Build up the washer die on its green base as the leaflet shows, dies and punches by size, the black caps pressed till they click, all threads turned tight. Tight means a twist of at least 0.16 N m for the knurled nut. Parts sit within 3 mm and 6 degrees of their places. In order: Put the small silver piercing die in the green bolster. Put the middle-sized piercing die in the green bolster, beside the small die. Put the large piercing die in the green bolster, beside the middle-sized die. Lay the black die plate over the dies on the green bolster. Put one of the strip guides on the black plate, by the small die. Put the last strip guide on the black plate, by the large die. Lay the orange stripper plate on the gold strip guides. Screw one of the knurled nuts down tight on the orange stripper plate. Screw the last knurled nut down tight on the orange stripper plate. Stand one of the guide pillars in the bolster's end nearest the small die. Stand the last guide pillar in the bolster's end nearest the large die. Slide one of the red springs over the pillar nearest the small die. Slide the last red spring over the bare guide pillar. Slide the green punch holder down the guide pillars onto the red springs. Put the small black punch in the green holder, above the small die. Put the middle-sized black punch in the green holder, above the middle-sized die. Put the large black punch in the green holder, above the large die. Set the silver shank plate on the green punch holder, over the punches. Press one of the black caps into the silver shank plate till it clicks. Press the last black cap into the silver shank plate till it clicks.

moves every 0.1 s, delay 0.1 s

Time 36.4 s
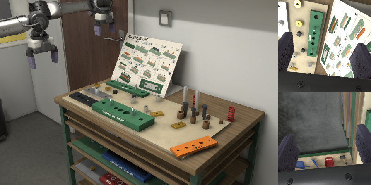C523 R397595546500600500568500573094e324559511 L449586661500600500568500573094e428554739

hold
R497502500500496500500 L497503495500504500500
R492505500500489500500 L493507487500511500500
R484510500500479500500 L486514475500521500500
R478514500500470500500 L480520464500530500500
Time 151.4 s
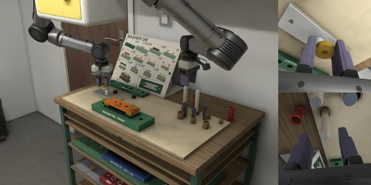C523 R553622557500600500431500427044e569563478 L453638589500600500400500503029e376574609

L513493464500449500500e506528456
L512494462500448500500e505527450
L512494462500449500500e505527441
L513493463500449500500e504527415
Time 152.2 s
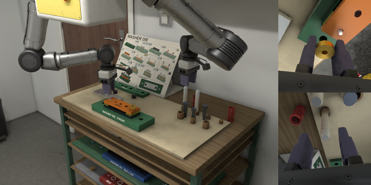C523 R553622557500600500431500427044e569563478 L463634559500600499486499401029e383591542

L503504491501485500500e511492456
L501502497e504496484
hold
hold
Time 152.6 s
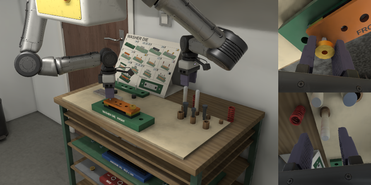C523 R553622557500600500431500427044e568562478 L464636556500600500505500400029e386588531

hold
hold
L500501500e502500496
L501503500e503499491
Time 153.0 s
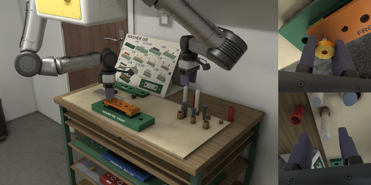C523 R553622557500600500431500427044e568563478 L464636556500600500504500400029e386588530

L501505499e504498489
L500505499e504497490
L500505500e504497490
L500504500500504500500e504497490
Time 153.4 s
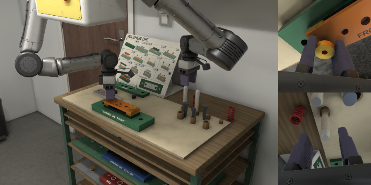C523 R553622557500600500431500427044e569563478 L464638556500600500505500400029e388587526

L500502500500524500500e502498495
L501500500500546500500
L501500500500558500500
L500500500500561500500
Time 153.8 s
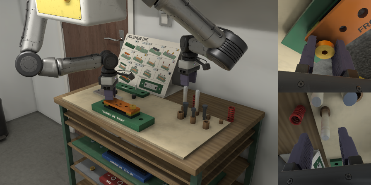C523 R553622557500600500431500427044e568563478 L464638556500600500462500408028e386589533

L500501500500561500490e488510560
L500500500500562500500
L500500501500561500500
L500500501500561500500e502501559
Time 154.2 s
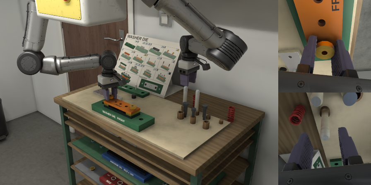C523 R553622557500600500431500427044e569563478 L464638555500600500404500471027e383592557

L501500501500561500500
L501500501500561500500
L501500501500560500500e513494552
L501500501500561500500
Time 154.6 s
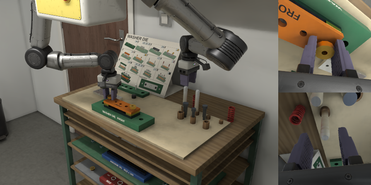C523 R553622557500600500431500427044e569563478 L464638555500600500416500554027e386591579

L501500501500561500500
L502500500500561500500
L502500500500561500500
L502500500500561500500e525488539
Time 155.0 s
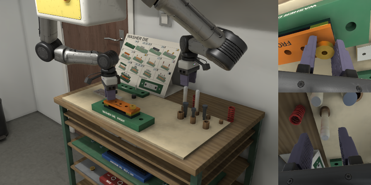C523 R553622557500600500431500427044e568563478 L464639556500600500488500599027e393587596

L502500500500561500500
L502500500500561500500
L502500500500561500500
L502500499500561500500
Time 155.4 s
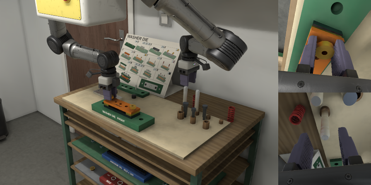C523 R553622557500600500431500427044e569563478 L464639556500600500569500572027e404581610

L502500499500561500500
L502500499500561500500e535481524
L501500499500561500500
L501500499500561500500
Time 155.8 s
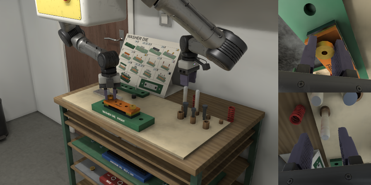C523 R553622557500600500431500427044e569563478 L464639556500600500600500494027e417574620

L501500499500561500500
L501500499500561500500
L501500499500561500500
L501500499500561500500
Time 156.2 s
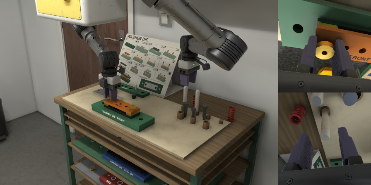C523 R553622557500600500431500427044e569563478 L464639556500600500559500419027e433565626

L500500499500561500500
L500500499500561500500e540477501
L500500500500561500500e524486500
L500500500500561499500e523486498
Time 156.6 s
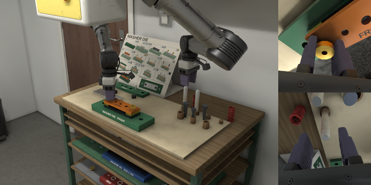C523 R553622557500600500431500427044e569563478 L464639556500600500475500403027e448556627

L500500500500560499500
L500500500500557500500e542474490
L501500500500536500500
L501500500500514500500
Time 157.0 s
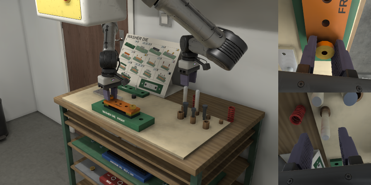C523 R553622557500600500431500427044e568562478 L464639555500600500412500453027e461548624

hold
hold
L501500500500500500514
hold
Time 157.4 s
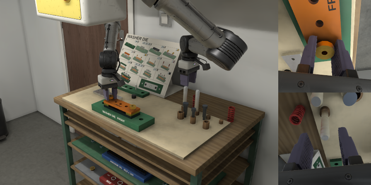C523 R553622557500600500431500427044e568563478 L464639555500600500410500457027e462548624

hold
L500500500
L499500500500496500500
L499500500500475500500e472517508
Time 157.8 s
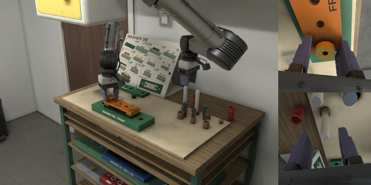C523 R553622557500600500431500427044e569562478 L464639556500600500410500455041e462548624

L500499500500453500500e450530512
L498500501500442500500
L499500501500439500500
L500500500500439500500
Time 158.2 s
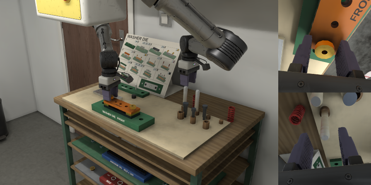C523 R553622557500600500431500427044e569563478 L464638556500600500466499406041e442560627

L500500500500439500500
L499501500501439500500
L500501500501439500500
L500500500500439500500
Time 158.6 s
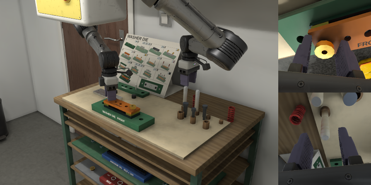C523 R553622557500600500431500427044e569563478 L464639556499600500542500409041e428568625

L500500500500440499500
L499500500501440500500
L500501499501440500500
L500501500500439500500
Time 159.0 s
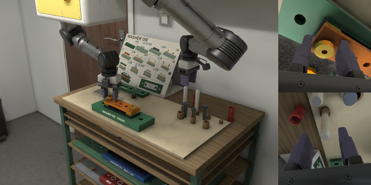C523 R553622557500600500431500427044e569563478 L464639556499600500599500485041e410578615

L500500500500439499500
L500500500500439500500
L500500499500440500500
L500500500501440500500
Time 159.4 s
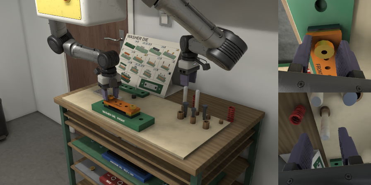C523 R553622557500600500431500427044e569563478 L464639556500600499574501567041e398585603

L500500500501439500500
L500500499500440500500e480511465
L500500499500440500500
L500500500501440500500
